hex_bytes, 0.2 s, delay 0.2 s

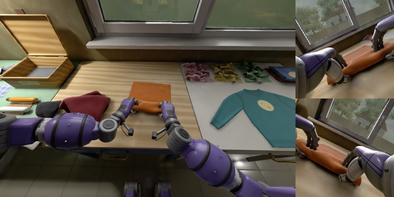R 73 487 285, -15 85 50, 8 -49 87, 32, tips 15 22 124, 21 68 126, 4 70 125, -13 70 122. L -71 488 305, 28 85 44, -14 49 -86, 31, tips 16 -24 124, 21 -69 125, 4 -69 126, -13 -70 122. Base. Head 0 53. Camera 1293, 0 79 61, 100 0 0

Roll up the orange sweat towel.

7FD80A817800800800D0A8028268018007D28028007D98018007D98018047FE81A800800800EFF7F77D780080082680180082C7F67FF82D802800800800800800
